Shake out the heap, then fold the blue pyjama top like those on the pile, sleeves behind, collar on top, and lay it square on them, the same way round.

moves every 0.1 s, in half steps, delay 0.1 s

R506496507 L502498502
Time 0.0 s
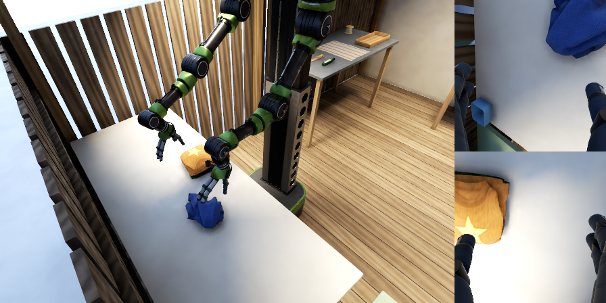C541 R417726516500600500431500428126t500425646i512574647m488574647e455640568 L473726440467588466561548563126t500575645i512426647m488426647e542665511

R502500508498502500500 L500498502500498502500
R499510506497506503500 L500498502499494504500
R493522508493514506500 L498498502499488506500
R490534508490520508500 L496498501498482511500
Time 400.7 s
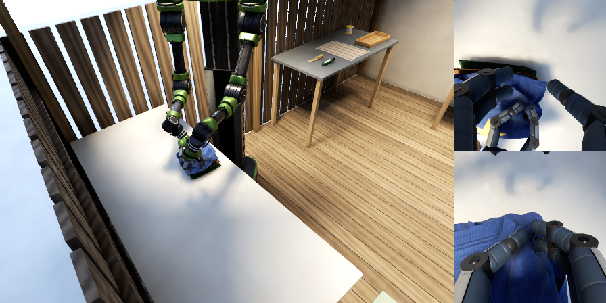C541 R434760528513566426410476463002t500490646i512508647m488510648e419708648 L445749505499599516415508447039t500529645i512473646m488472646e501689582

Rt500506500i500494500m500493499
Rt500507499i500495500m500493499
Rt500511494i500493496m500489495
Rt500521488i500485492m500480490
Rt500528483i500480489m500474487
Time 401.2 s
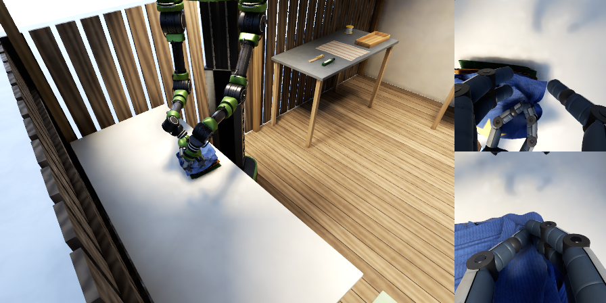C541 R434760528513566426410476463000t500494647i512502647m488507649e419708648 L445749505499599516415508447039t500529645i512473646m488472646e501689582

Rt500527484i500482490m500475487
hold
hold
R500494502
R501488504500498498500
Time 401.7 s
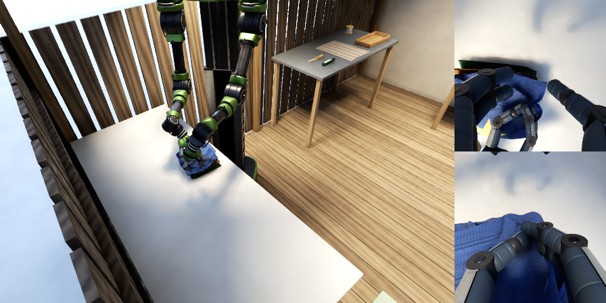C541 R434760528513566426410476463000t500495646i512498645m488507649e419708648 L445749505499599516415508447039t500529645i512473646m488472646e501689582

R501480506499498496500
R500474508499496494500
R499470513499494494500
R499468515498494492500
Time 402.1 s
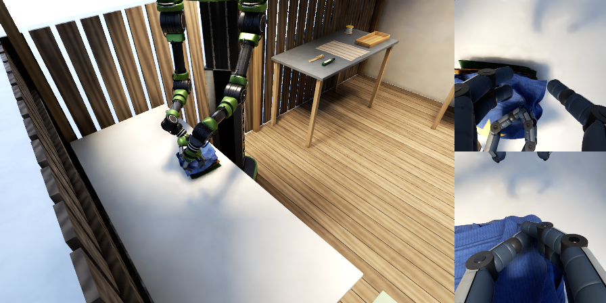C541 R434758528515566426410478462000t500495646i512498645m488507649e419708648 L445749505499599516415508447039t500529645i512473646m488472646e501689582

R498470519498492490500
R498470521496492491500
R497472523496492489500
R496474528496492489500
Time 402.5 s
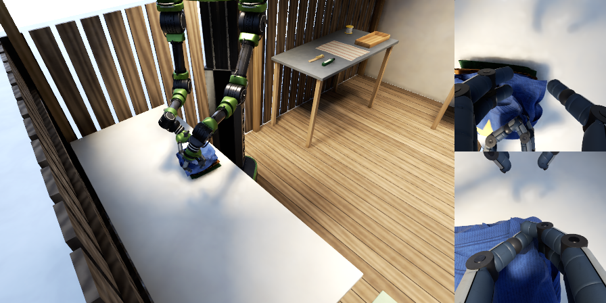C541 R433754530520564426411481459000t500495646i512498645m488507649e419708650 L445749505499599516415508447039t500529645i512473646m488472646e501689582

R494476528496494491500
R494480530496494491500
R495484526
R496488521499496494500
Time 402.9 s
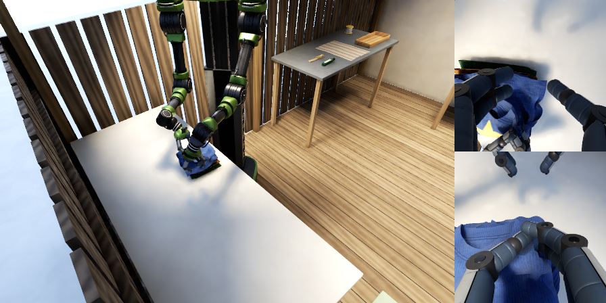C541 R432749535527561426412485456000t500495646i512498645m488507649e419708653 L445749505499599516415508447039t500529645i512473646m488472646e501689582

hold
R500496508
hold
hold
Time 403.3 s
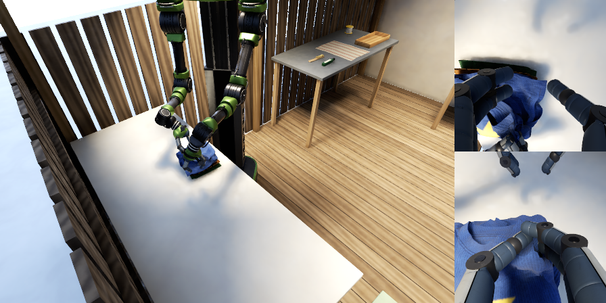C541 R432748537529560426412487454000t500495646i512498645m488507649e419708655 L445749505499599516415508447039t500529645i512473646m488472646e501689582

hold
R500496502 L500496502
Re500514498 Le500514498
Re500526498 Le500526498
Re500540498 Le500538498
Re499546496 Le500544498
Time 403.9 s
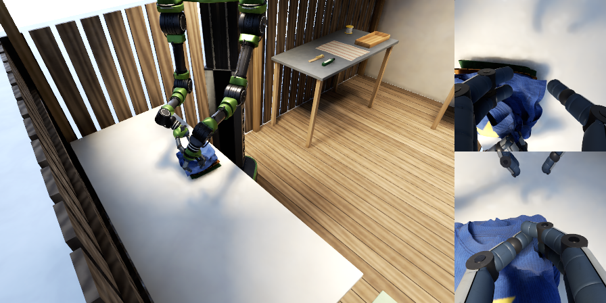C541 R432748537529560426412487454000t500495646i512498645m488507649e419710655 L445749506499599516415508447039t500529645i512473646m488472646e501690583

Re499548496 Le499544496
R502498502e499546496 L502498502e499542496
Re499540494 Le497536497
R502500502
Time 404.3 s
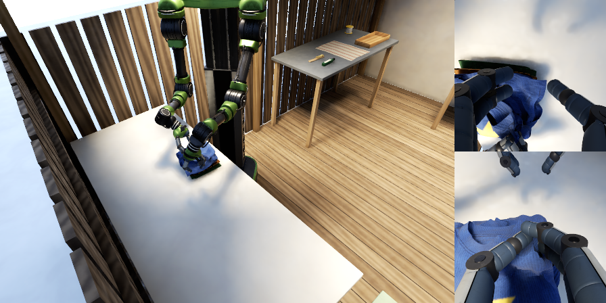C541 R432748537529560426412487454000t500495646i512498645m488507649e419717655 L445749505498599516415507447039t500529645i512473646m488472646e501697582

hold
hold
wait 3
L500500502
hold
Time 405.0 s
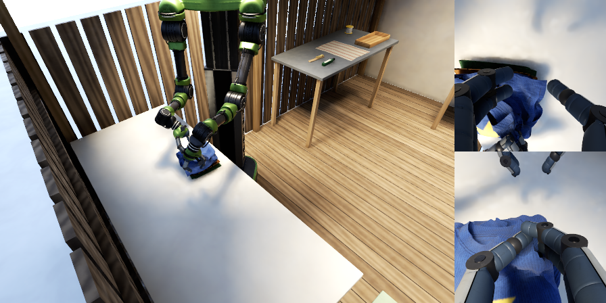C541 R432748537529560426412487454000t500495646i512498645m488507649e419720654 L445749505499599516415508447039t500529645i512473646m488472646e501700582

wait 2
R499498504 L495500507500500498500t500502500i500498500m500499500
R499498506500500498500 L488502511502500498500
R498496509500498498500 L479504517503500495500t500501500
R496496509 L472506522505498493500m500499500
R496494509498498498500 L467510526506498490500
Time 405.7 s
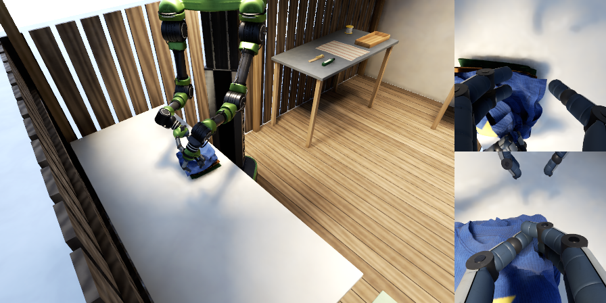C541 R432748537530560426412487454000t500495646i512498645m488507649e419720655 L444749506500599517416509447042t500530645i512471646m488472646e500700582

R494494511497498497500 L463514528508498490500
R494494511 L465516528508498490500
R494494511499498496500 L467518528508500488500
R494496511 L471522527508500488500
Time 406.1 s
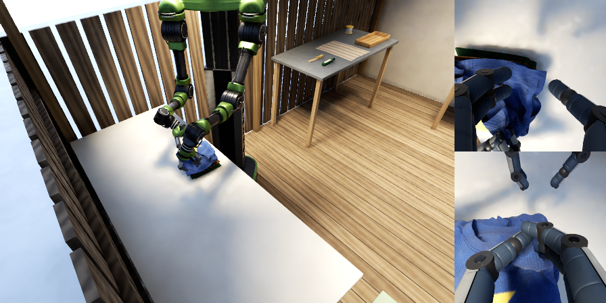C541 R431748539532559426412488453000t500495646i512498645m488507649e419720656 L439751510505598521417515447042t500530645i512471646m488471646e496698582

R496496511500498498500 L473524524508500488500
R496496511498498498500 L476524520508498488500
R496496511497498497500 L479526519508498488500
R496496511 L485528517508498488500
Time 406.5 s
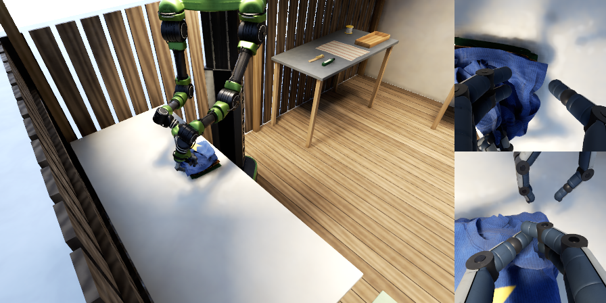C541 R430747540533559426413489453000t500495646i512498645m488507649e419720656 L435754514510596525418522447042t500530645i512471646m488471646e491695581

R496496511 L489532517508500490500
R498496511 L491536516508500490500
R498496511 L493540516508500488500
R498496511498500498500 L495540513508500488500e470460474
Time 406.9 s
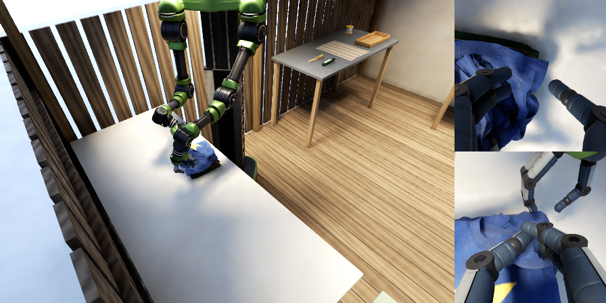C541 R429747542534557426413490452000t500495646i512498645m488507649e420720657 L432760516517594530420530448042t500530645i512471646m488471646e487691579

L496538511508500490500
R499498506 L500532508507500492500
R499498506 L502526508505500495500
R501498504
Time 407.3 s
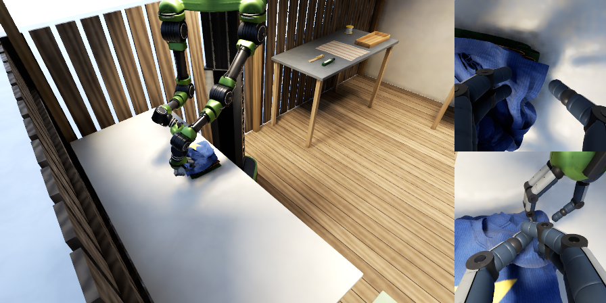C541 R429746543535556425413490452000t500495646i512498645m488507649e420721659 L431766518522591534422538450042t500530645i512471646m488471646e483685574

L503508505502500498500
hold
hold
hold
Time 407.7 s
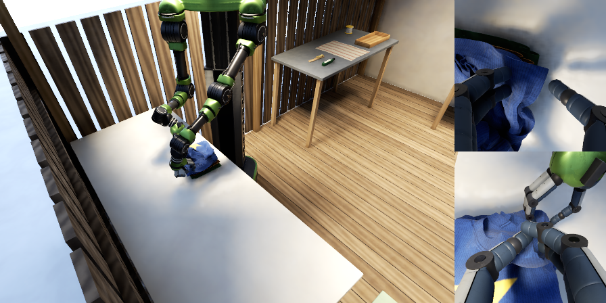C541 R429746543535556425413490452000t500495646i512498645m488507649e420721659 L431768518524591535423540450042t500530645i512471646m488471646e481681572

Li500500501
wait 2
L505498505t500496500i500505500m500505500
L508496507
L510496508t500496500i500505500
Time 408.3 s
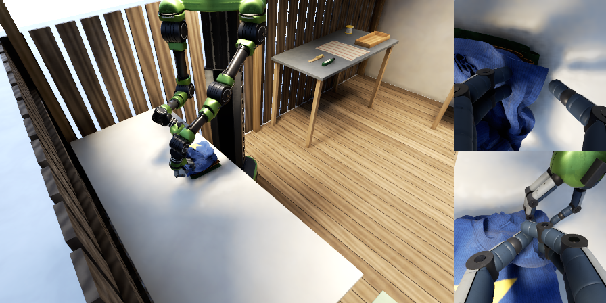C541 R429746543535556425413490452000t500495646i512498645m488507649e420721659 L431768518524590535423540450041t500529645i512471647m488472646e481680572

L510496508t500496500i500505500m500505500
L510496508t500496500i500505500
L510496508t500496499i500503499
Lt500487496i500511497m500509497
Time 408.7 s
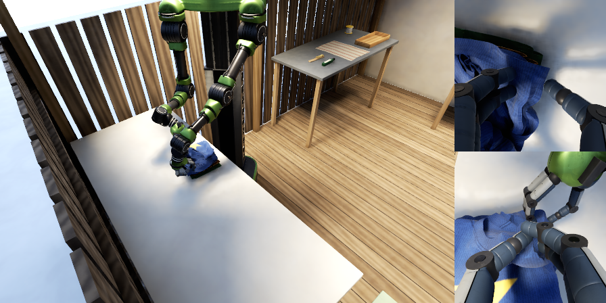C541 R429746543535556425413490452000t500495646i512498645m488507649e420721659 L432768519524591535423540450030t500524645i512476647m488478646e482684574

Lt500480492i500516495m500516495
Lt500484494m500513496
Lt500493498i500509498m500507499
Lt500501502i500504500m500501501
